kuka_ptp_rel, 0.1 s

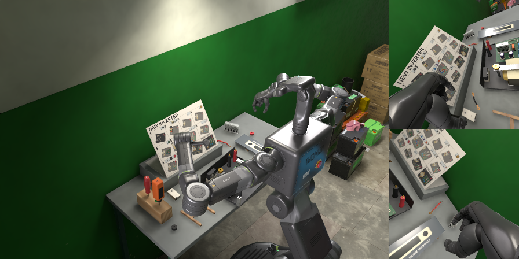R joints 67 79 -53 120 85 -68 14, 410 -306 265, -1 0 -100, 89 45 0, 21, tips 15 22 124, 15 72 126, 7 43 74, -10 40 66, -21 40 59. L joints 112 85 -101 122 103 -62 -10, 370 298 271, 0 0 -100, -70 71 0, 42, tips 15 -8 124, 14 -85 125, 7 -44 75, -10 -40 66, -21 -39 60. Torso joints 364. Base. Camera -608 1187 1375, 59 -56 -57, -69 -72 -1

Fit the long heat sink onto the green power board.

R: PTP_REL {A1 -0.40, A2 -1.46, A3 -0.69, A4 -0.29, A5 -4.29, A6 -0.61, A7 5.06}
R: GRIP(21.6)
